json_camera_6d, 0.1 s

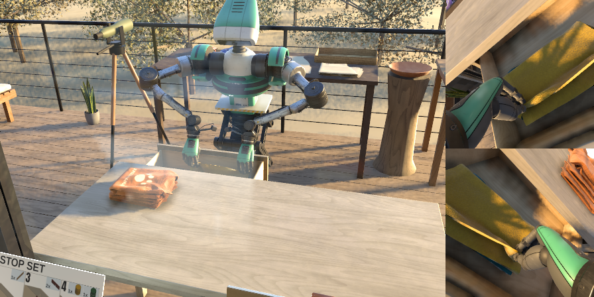R -132 79 2098, 7 76 64, -22 64 -74, 0, tips 15 40 124, 21 51 126, 3 48 126, -13 47 122, -28 49 109. L 95 103 2041, 6 75 66, 27 -65 71, 0, tips 15 -40 125, 21 -55 127, 3 -55 127, -12 -47 122, -27 -49 109. Base. Camera 1733, -4 -89 -45
{"right": {"position": [-0.132, 0.079, 2.098], "rotation": [0.973, 0.087, -0.212, -0.218, 0.640, -0.737], "gripper": 0.000, "thumb": [0.015, 0.040, 0.124], "index": [0.021, 0.051, 0.126], "middle": [0.003, 0.048, 0.126], "ring": [-0.013, 0.047, 0.122], "little": [-0.028, 0.049, 0.109]}, "left": {"position": [0.095, 0.103, 2.041], "rotation": [-0.960, -0.140, 0.242, 0.273, -0.650, 0.710], "gripper": 0.000, "thumb": [0.015, -0.040, 0.125], "index": [0.021, -0.055, 0.127], "middle": [0.003, -0.055, 0.127], "ring": [-0.012, -0.047, 0.122], "little": [-0.027, -0.049, 0.109]}, "base": [0.000, 0.000, 0.000]}

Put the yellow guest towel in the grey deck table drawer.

{"right": {"position": [-0.131, 0.077, 2.102], "rotation": [0.969, 0.092, -0.228, -0.230, 0.665, -0.710], "gripper": 0.000, "thumb": [0.016, 0.046, 0.120], "index": [0.020, 0.051, 0.124], "middle": [0.004, 0.056, 0.125], "ring": [-0.013, 0.058, 0.123], "little": [-0.029, 0.059, 0.110]}, "left": {"position": [0.096, 0.102, 2.042], "rotation": [-0.958, -0.142, 0.248, 0.277, -0.675, 0.684], "gripper": 0.000, "thumb": [0.017, -0.047, 0.121], "index": [0.021, -0.052, 0.124], "middle": [0.004, -0.057, 0.125], "ring": [-0.013, -0.060, 0.122], "little": [-0.029, -0.060, 0.110]}, "base": [0.000, 0.000, 0.000]}
